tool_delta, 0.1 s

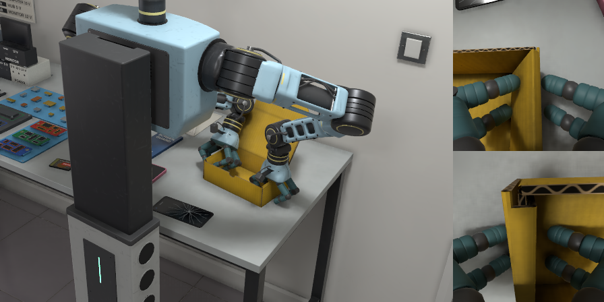R 180 990 1460, -2 100 3, -77 -4 64, 35, tips 19 -26 111, 19 25 109, -19 25 110, -19 -26 111. L 3 962 1558, -36 76 -54, -76 9 64, 18, tips 19 19 109, 19 -15 109, -19 -25 109, -19 25 110. Base. Camera 986, 2 50 87, 100 -5 0

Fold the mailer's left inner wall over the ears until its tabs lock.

R500496510501500500505t500499501i500508503m500502503r500500501 L500507508491505492490t500492496i500508494m500510495r500490495 B500500500
